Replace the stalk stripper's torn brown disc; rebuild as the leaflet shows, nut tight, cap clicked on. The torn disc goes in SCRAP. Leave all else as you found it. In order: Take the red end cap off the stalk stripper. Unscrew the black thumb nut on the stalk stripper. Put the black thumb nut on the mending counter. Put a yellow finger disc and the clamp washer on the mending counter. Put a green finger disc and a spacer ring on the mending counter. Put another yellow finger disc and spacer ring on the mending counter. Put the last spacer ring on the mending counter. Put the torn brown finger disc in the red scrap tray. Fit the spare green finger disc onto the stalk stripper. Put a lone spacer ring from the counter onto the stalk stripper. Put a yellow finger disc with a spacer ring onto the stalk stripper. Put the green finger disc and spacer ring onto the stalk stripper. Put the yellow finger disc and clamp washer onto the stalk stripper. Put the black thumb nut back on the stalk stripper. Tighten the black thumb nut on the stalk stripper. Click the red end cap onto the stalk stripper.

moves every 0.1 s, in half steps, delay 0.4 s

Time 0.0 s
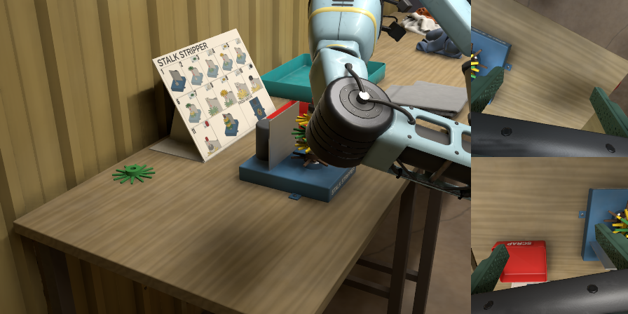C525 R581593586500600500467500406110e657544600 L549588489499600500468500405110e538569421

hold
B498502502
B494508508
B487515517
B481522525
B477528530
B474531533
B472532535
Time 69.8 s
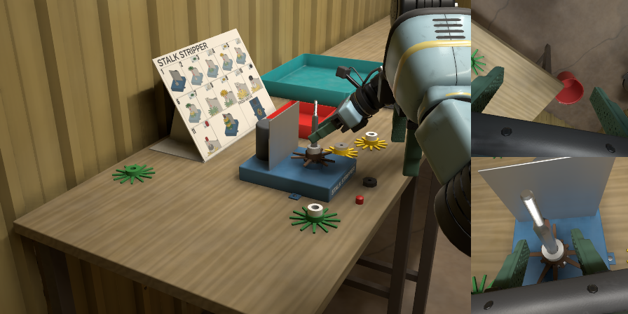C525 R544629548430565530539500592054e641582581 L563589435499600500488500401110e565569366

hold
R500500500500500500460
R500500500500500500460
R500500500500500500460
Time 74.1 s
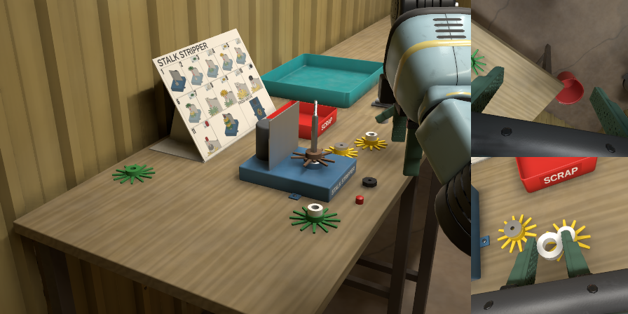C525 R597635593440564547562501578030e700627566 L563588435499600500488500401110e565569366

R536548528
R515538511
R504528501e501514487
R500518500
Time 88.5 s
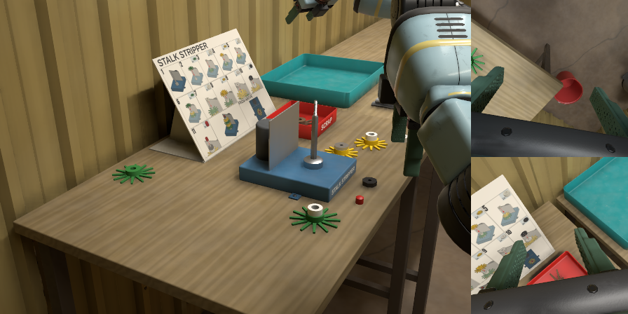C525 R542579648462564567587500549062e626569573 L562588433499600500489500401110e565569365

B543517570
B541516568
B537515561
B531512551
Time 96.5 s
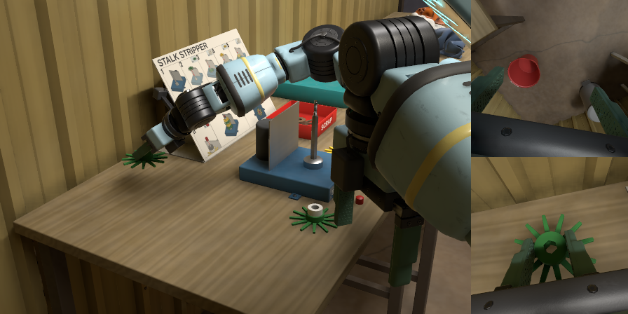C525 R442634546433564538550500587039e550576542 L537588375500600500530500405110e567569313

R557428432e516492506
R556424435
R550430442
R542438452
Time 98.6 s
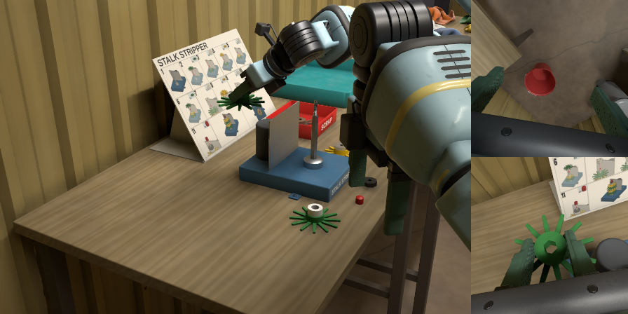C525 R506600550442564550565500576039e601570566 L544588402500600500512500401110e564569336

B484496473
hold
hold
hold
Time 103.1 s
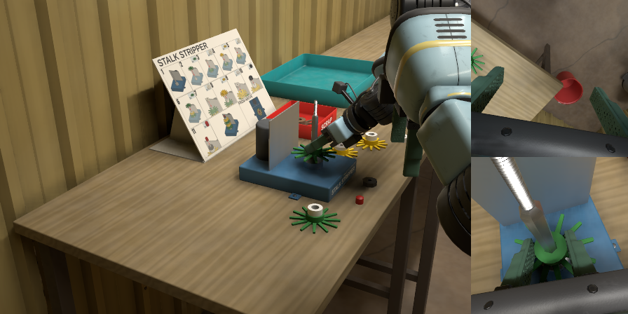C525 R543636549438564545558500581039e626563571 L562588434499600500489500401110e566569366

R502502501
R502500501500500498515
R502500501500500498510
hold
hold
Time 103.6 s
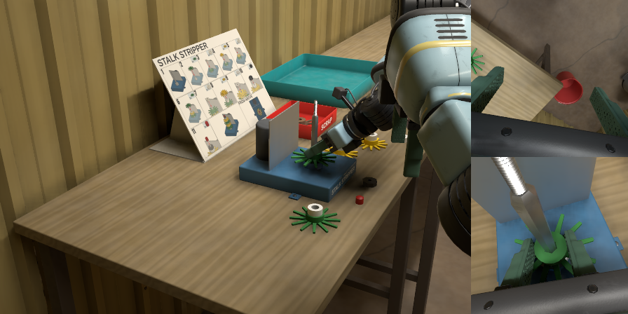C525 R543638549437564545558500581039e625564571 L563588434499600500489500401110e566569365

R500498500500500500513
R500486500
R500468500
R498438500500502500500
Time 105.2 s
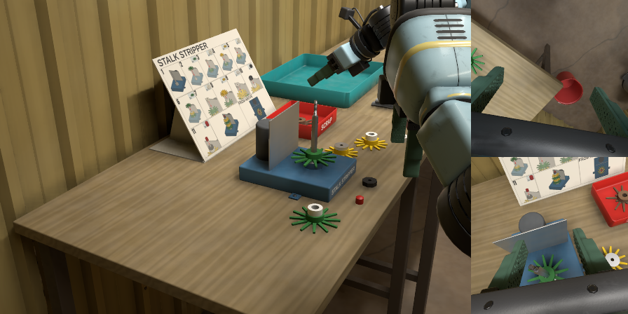C525 R548594560440565547561500579059e648555574 L562588434499600500489500401110e566569365

R553536538e500674510
R553540538500504500500e505660495
R559546545e517636479
R570552549502506500500e526634465
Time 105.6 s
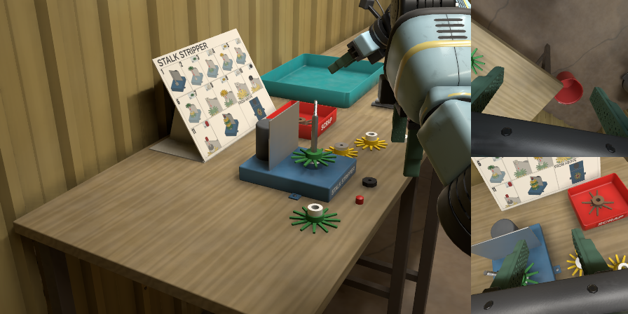C525 R563594575440565548563500578056e661579583 L563588434499600500489500401110e566569366

R577564551502506500500e546626453
R579570550502506500500e567602448
R580572550502506500500e587574445
R580572548500506500500e587566437
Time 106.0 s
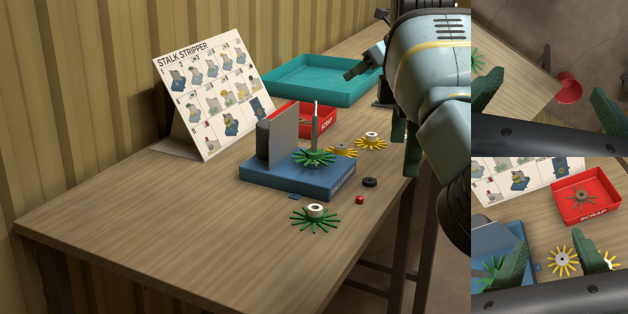C525 R574602584441565548564500577056e663613582 L562588434499600500489500401110e566569366

R577572545500506500500
R574576541e572556426
R571578538502504500500e590524432
R568576534e602492439
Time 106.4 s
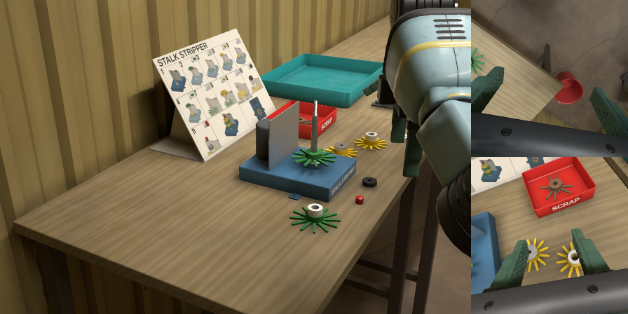C525 R590616595442564550566500575056e676636571 L562589434499600500489500401110e566569366

R556566527500502500500e593472452
R537548517500502500500e567470471
R519530510e540476486
Re517488494
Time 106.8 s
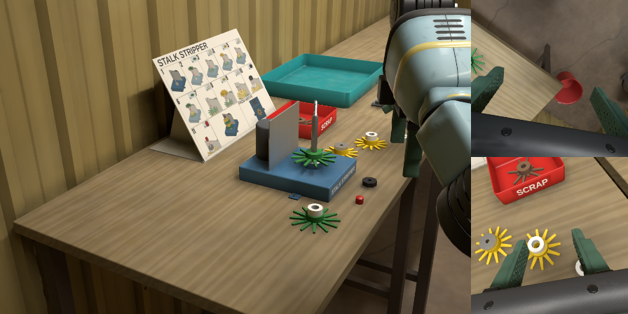C525 R606632604444564552568500573056e694647556 L562589434500600500489500401110e566569366

R502504500
hold
R500500500
hold
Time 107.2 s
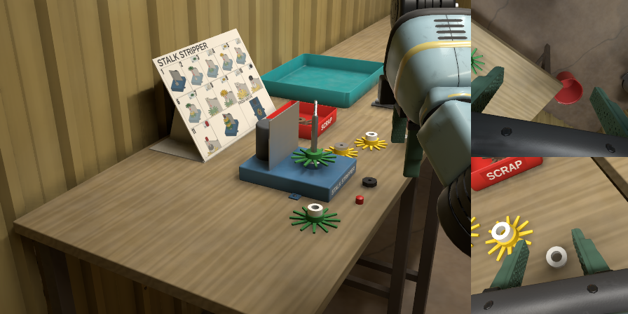C525 R615643608444564553569500573056e709641549 L563589434500600500489500401110e566569366

hold
R498498500
hold
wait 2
R500512500e511488501
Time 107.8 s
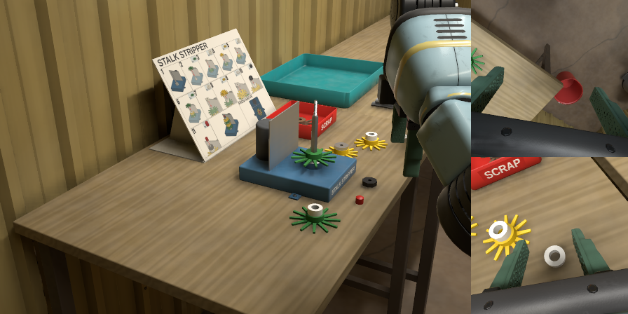C525 R615643608444564553569500573056e709641549 L562588434499600500489500401110e566569365

R500526498e520480499
R501538498e516488492
R502542500e514492490
R500538500e513488495
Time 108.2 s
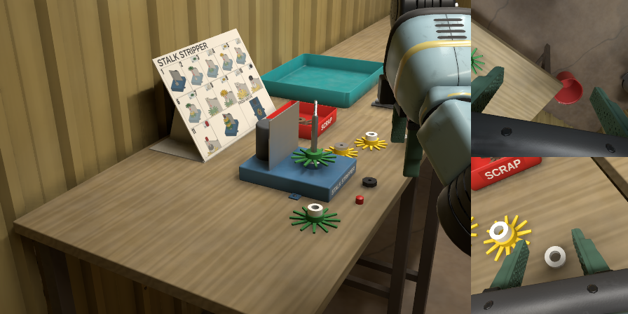C525 R615643608444564553569500573056e709640549 L562588434499600500489500401110e566569365

R500526498e512488497
R500512498e506492499
R502506500
hold
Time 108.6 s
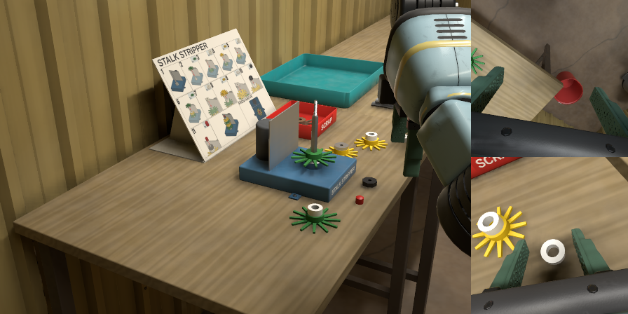C525 R615651608444564553569500572056e713638548 L563588434499600500489500401110e566569366

R500500500500500500460
R500498500500500500460
R500498500500500500460
R500500500500500500460
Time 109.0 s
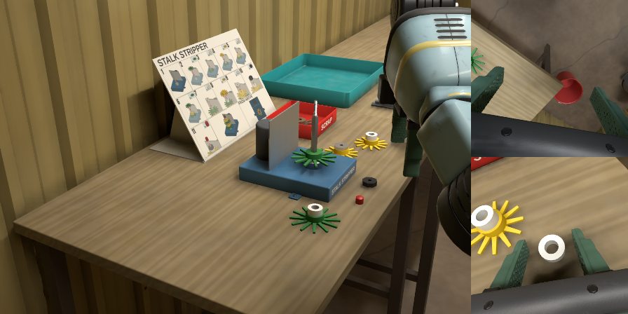C525 R615654608444564553569500573056e714636548 L562588434499600500489500401110e566569365

hold
hold
hold
hold
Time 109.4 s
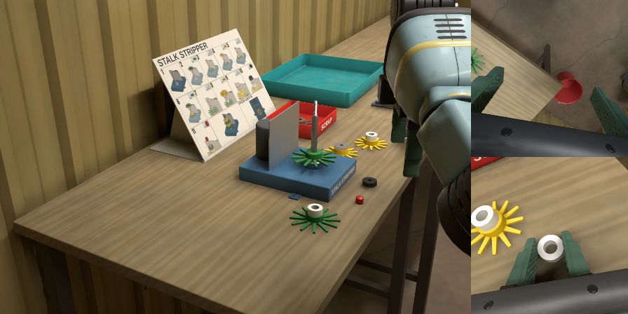C525 R615654608444564553569500572031e714636548 L562588434499600500489500401110e566569365

hold
hold
R500502500
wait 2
R500488500
R498474499
R482460486500498500500
R464450472500496500500
R444442456500494500500
R431438445500490500500
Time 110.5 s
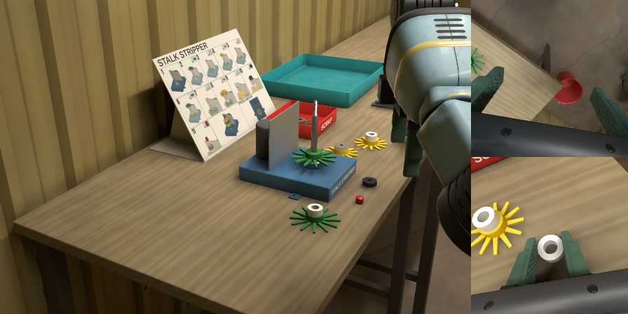C525 R615652608444564553569500572030e714636548 L562588434499600500489500401110e566569365

R423438439500488500500e438478565
R422440437500488500500
R422440437500488500500
R422442437500488500500
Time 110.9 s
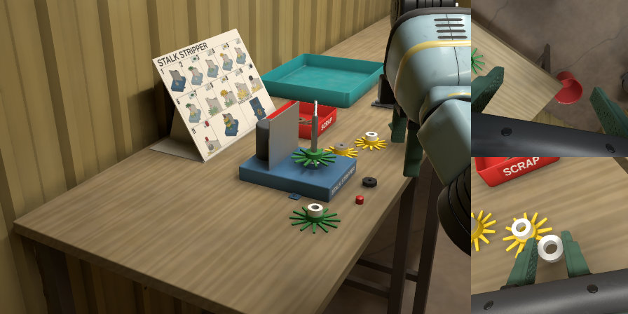C525 R606641600442564551566500575030e710632555 L563588434499600500489500401110e566569365

R420442437500486500500
R420442437500486500500
R422444437500486500500
R422444437500486500500
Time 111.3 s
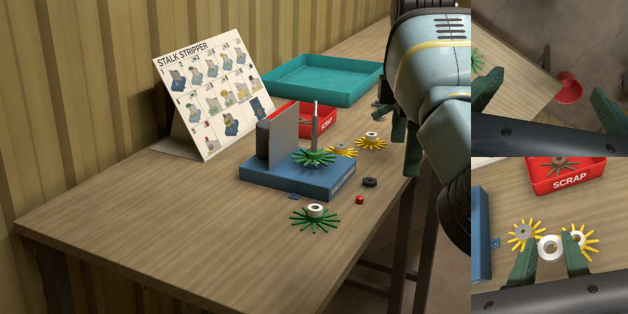C525 R589628587438564546559500580030e696625569 L563588434499600500489500401110e566569366

R420444435500486500500
R420444435498488500500
R420446435498488500500
R422448437500488502500
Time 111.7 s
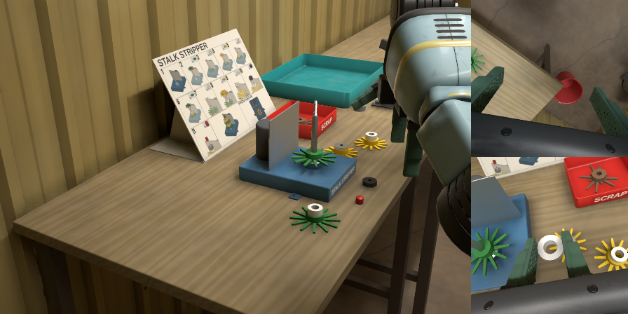C525 R573616573434564540551499586030e677610581 L562588434499600500489500401110e566569366

R427456440500490502500
R436468448500492500500e431438480
R454488464500494500500
R477506481
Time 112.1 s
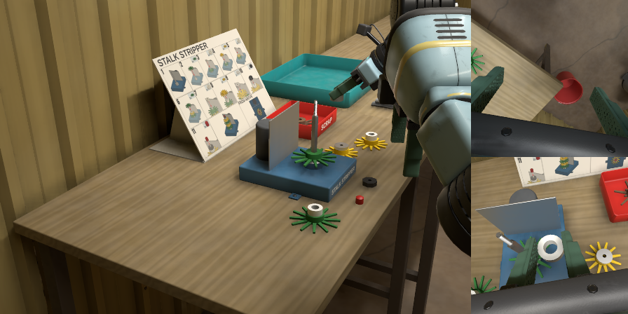C525 R555604559431564533543500590030e658588584 L562588434499600500489500401110e566569366

R492508494500498502500
hold
hold
hold
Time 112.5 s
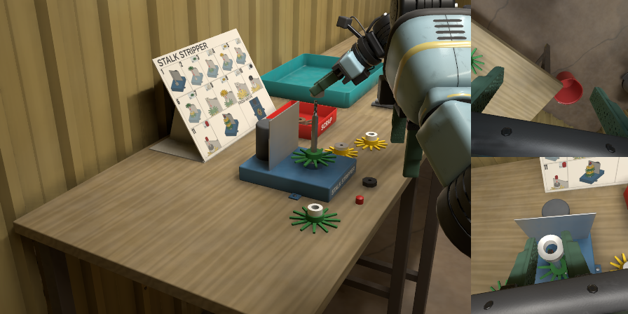C525 R544599549430564530539500592030e643574580 L562589434500600500489500401110e566569366

R500508500
R502518500
R502534500
R502542500
R500544500
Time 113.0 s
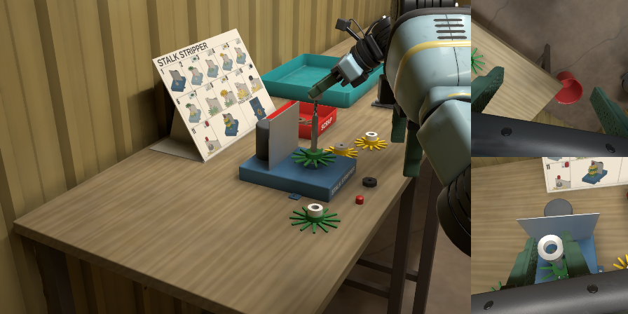C525 R543600549429564529538500592030e643574580 L562588434499600500489500401110e566569366

R500540500
R500538500
R500538500
R500550500
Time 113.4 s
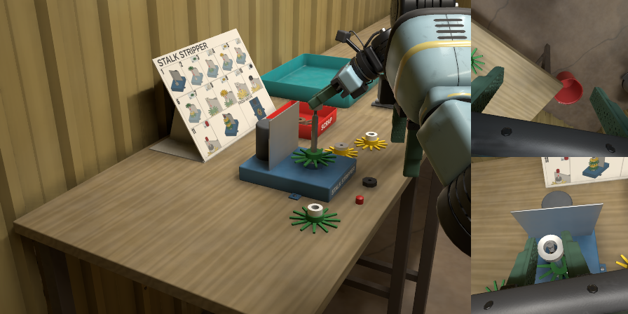C525 R543608549429564530538500592030e643576581 L562588434499600500489500401110e566569366

R500560500
R502566500
R502564500e492522502
R502554500
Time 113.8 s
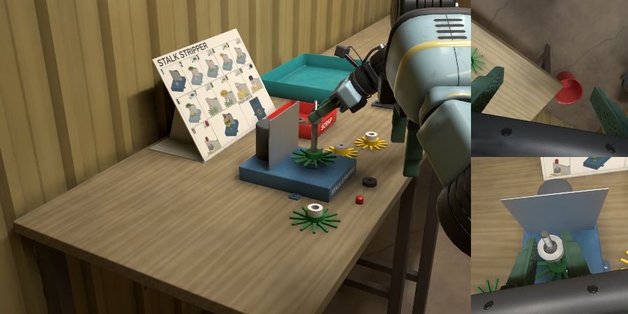C525 R543616549429564530538500592030e642578581 L563588434499600500489500401110e566569366

R500542500
R500530500
R500518500
R500510500
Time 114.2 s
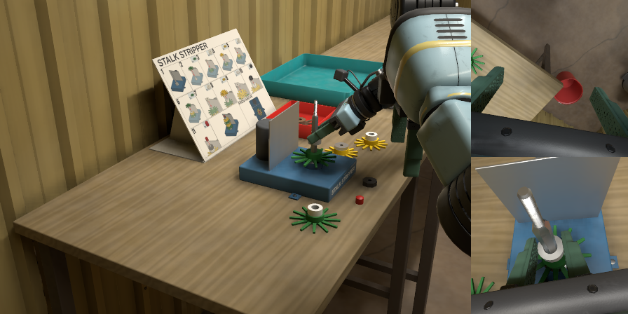C525 R543630549429564530538499592030e641582582 L563588434499600500489500401110e566569366

hold
hold
R500506500
R500502500500500498514
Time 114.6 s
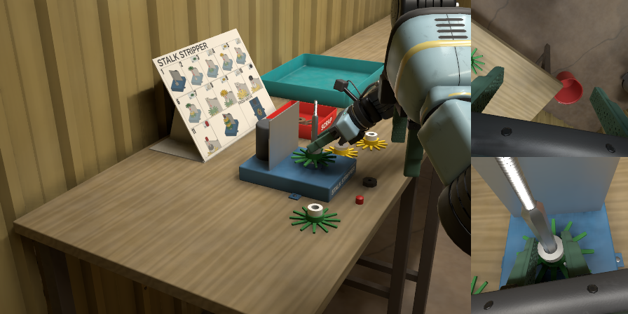C525 R543634549428563530538500592030e640583582 L563588434499600500489500401110e566569366

R500502500500500498511
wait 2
R500496500500500500513
R500484500
R502468500
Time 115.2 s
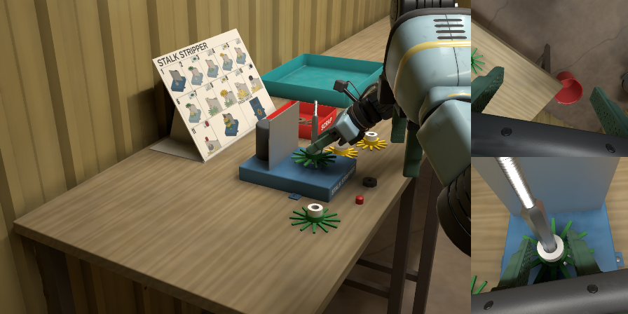C525 R543635549429564530538500592041e640583582 L562589434499600500489500401110e566569365

R506440499500502500500
R515418500500504500500
R541414506500504500500
R566428517500504498504
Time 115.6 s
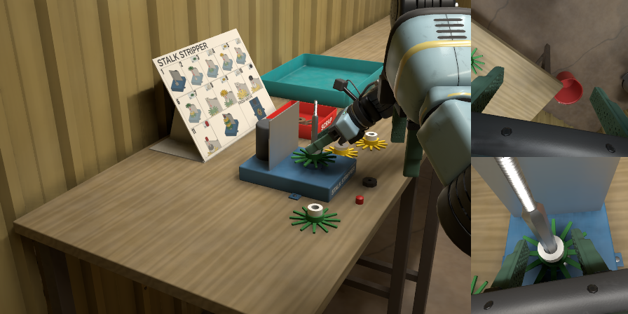C525 R543633549429564530538500592054e640583582 L562588434499600500489500401110e566569365

R583458535500506498500
R589490552500506500500
R587514567500506500500
R581526577500508500504e601612485
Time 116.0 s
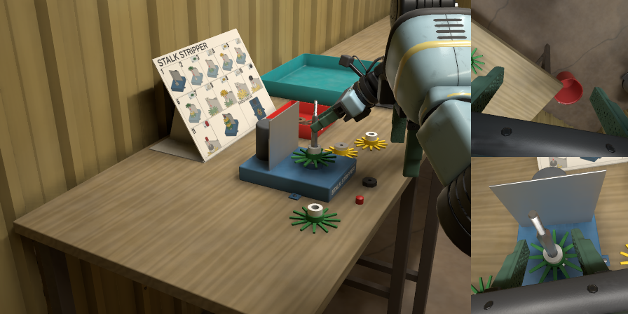C525 R548618549429564531540500592054e646581582 L562588434500600500489500401110e566569365

R572534581500508500500e596600472
R564542585500508500500
R557544589500508500500
R554548592
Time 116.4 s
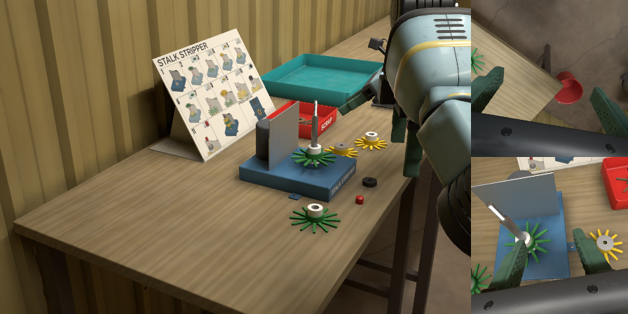C525 R566614560431564533543500590058e665598584 L563588434499600500489500401110e566569365

R547552589500506498500
R542558586500508500500
R534564578502506500500
R526566564502504500500
